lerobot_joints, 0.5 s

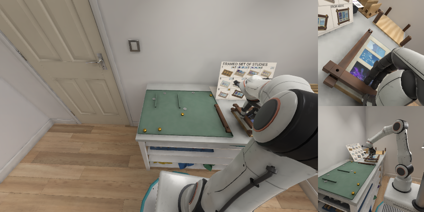R joints 25 8 108 -57 55 63, 542 -333 71, 1 -2 -100, 21 -98 2, 19, tips 22 46 176, 34 87 178, 9 87 177, -14 60 79, -31 60 73. Torso joints 340. Base. Camera 21 168 609, 70 10 -71, 15 -99 0
{"j1.pos": 25.2, "j2.pos": 8.3, "j3.pos": 107.8, "j4.pos": -56.8, "j5.pos": 54.7, "j6.pos": 63.5, "grip.pos": 14, "thumb_x.pos": 21.8, "thumb_y.pos": 46.4, "thumb_z.pos": 175.8, "index_x.pos": 34.0, "index_y.pos": 87.1, "index_z.pos": 177.8, "middle_x.pos": 9.1, "middle_y.pos": 87.1, "middle_z.pos": 177.3, "ring_x.pos": -14.4, "ring_y.pos": 60.1, "ring_z.pos": 79.4, "little_x.pos": -31.4, "little_y.pos": 59.8, "little_z.pos": 72.5, "t1.pos": 340.0, "forward.pos": 0.0, "left.pos": 0.0, "turn_left.pos": 0.0}

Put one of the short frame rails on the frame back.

{"j1.pos": 25.3, "j2.pos": 8.5, "j3.pos": 108.0, "j4.pos": -56.8, "j5.pos": 54.4, "j6.pos": 63.6, "grip.pos": 3, "thumb_x.pos": 25.8, "thumb_y.pos": 82.7, "thumb_z.pos": 160.9, "index_x.pos": 30.1, "index_y.pos": 66.2, "index_z.pos": 169.8, "middle_x.pos": 7.8, "middle_y.pos": 68.9, "middle_z.pos": 168.6, "ring_x.pos": -14.7, "ring_y.pos": 60.5, "ring_z.pos": 79.0, "little_x.pos": -30.8, "little_y.pos": 59.7, "little_z.pos": 72.6, "t1.pos": 339.9, "forward.pos": -0.1, "left.pos": 0.2, "turn_left.pos": 0.0}
